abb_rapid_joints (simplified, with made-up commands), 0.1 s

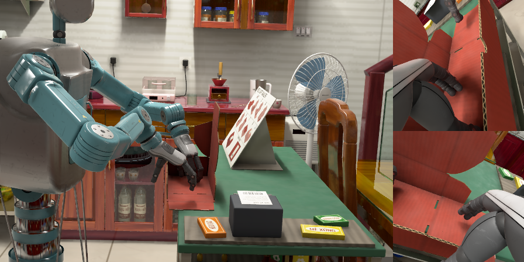R joints 64 40 -79 128 26 -83 98, 443 -83 53, 0 29 -96, 99 -15 -5, 96, tips 15 -12 123, 21 104 125, 4 107 126. L joints 53 43 -63 112 48 -58 8, 478 113 18, 8 4 -100, -61 79 -1, 64, tips 16 -7 124, 21 -85 126, 4 -87 125. Torso joints 267. Base. Camera 565 -1669 510, -4 98 -19, 100 4 4
T_ROB_R: MoveAbsJ [63.5,39.8,-79.0,127.5,25.8,-83.0,98.5], v10, fine, tool0;
T_ROB_R: g_MoveTo 96.0;
T_ROB_R: Set_thumb [15.4,-12.1,123.0];
T_ROB_R: Set_index [21.4,104.4,124.7];
T_ROB_R: Set_middle [4.5,106.5,125.7];
T_ROB_L: MoveAbsJ [53.4,42.6,-63.2,112.1,47.6,-58.4,8.2], v10, fine, tool0;
T_ROB_L: g_MoveTo 64.5;
T_ROB_L: Set_thumb [15.5,-6.6,124.3];
T_ROB_L: Set_index [21.1,-84.8,125.6];
T_ROB_L: Set_middle [4.1,-87.2,125.5];
Set_torso [266.7];
Set_base [0.0,0.0,0.0];

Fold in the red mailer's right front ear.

T_ROB_R: MoveAbsJ [63.7,39.6,-78.1,125.7,25.8,-82.6,98.9], v80, fine, tool0;
T_ROB_R: g_MoveTo 95.9;
T_ROB_R: Set_thumb [15.6,-12.3,123.3];
T_ROB_R: Set_index [21.5,106.0,124.5];
T_ROB_R: Set_middle [4.3,107.3,125.8];
T_ROB_L: MoveAbsJ [53.2,41.8,-64.2,110.5,47.3,-58.9,7.8], v100, fine, tool0;
T_ROB_L: g_MoveTo 68.7;
T_ROB_L: Set_thumb [15.3,-7.1,124.3];
T_ROB_L: Set_index [23.0,-94.6,125.4];
T_ROB_L: Set_middle [4.1,-87.4,125.5];
Set_base [0.0,-0.1,0.0];
